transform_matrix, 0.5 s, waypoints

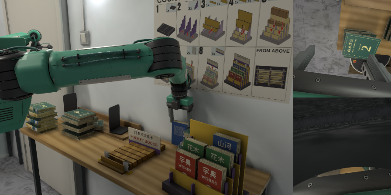R 705 -346 918, 14 3 -99, 10 -99 -1, 81. L 442 491 1096, 1 0 -100, 0 -100 0, 110. Base. Camera -147 -945 1283, 70 67 -24, 69 -73 -1
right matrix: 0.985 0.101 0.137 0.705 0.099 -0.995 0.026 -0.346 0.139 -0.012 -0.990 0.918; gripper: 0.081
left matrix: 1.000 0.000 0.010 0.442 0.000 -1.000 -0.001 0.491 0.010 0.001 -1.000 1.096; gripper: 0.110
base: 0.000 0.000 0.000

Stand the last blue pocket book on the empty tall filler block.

right matrix: 0.985 0.102 0.138 0.705 0.099 -0.995 0.027 -0.347 0.140 -0.013 -0.990 0.972; gripper: 0.075
left matrix: 1.000 0.000 0.010 0.442 0.000 -1.000 -0.002 0.490 0.010 0.002 -1.000 1.096
